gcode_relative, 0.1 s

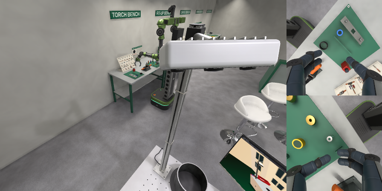R 358 -177 842, 0 1 -100, -83 56 1, 14, tips 0 -16 130, 12 15 131, -12 15 131. L 410 402 975, 0 0 -100, 76 65 0, 62, tips 0 40 146, 12 -39 147, -12 -39 147. Base. Camera -1057 2017 1866, 51 -62 -59, -77 -64 1

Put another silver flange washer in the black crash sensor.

T1 G91 G1 X-1.1 Y-3.2 Z-1.1 A0.0 B0.0 C0.0 S14.0
T2 G91 G1 X0.0 Y0.0 Z0.0 A0.0 B0.0 C0.0 S61.9
